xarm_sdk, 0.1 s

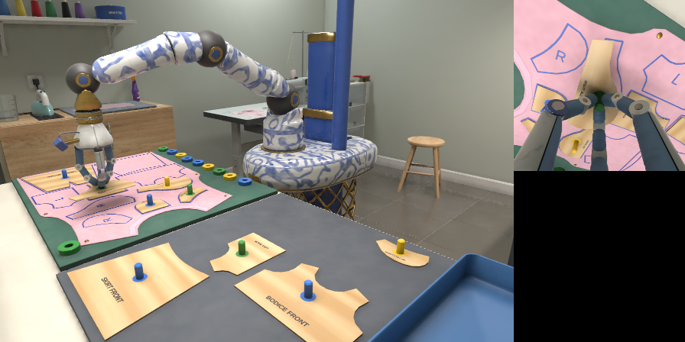R 671 -46 89, 1 0 -100, -8 -100 0, 9, tips 0 -12 146, 11 6 147, -11 6 147. Base. Camera 905 871 386, -60 -73 -32, -76 64 -3
arm.set_servo_cartesian([670.6, -45.6, 88.8, 179.7, -0.4, -4.8])
arm.set_gripper_position(53)
arm.move_thumb(0.0, -12.2, 146.3)
arm.move_index(10.7, 6.3, 146.5)
arm.move_middle(-11.2, 6.0, 146.9)
base.move(0.0, 0.0, 0.0)

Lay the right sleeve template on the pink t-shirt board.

arm.set_servo_cartesian([677.7, -59.4, 76.6, 179.7, -0.4, -6.8])
arm.set_gripper_position(0)
arm.move_thumb(0.0, -4.1, 142.3)
arm.move_index(1.0, 1.9, 141.6)
arm.move_middle(-1.0, -0.2, 140.8)
base.move(0.0, 0.2, 0.0)
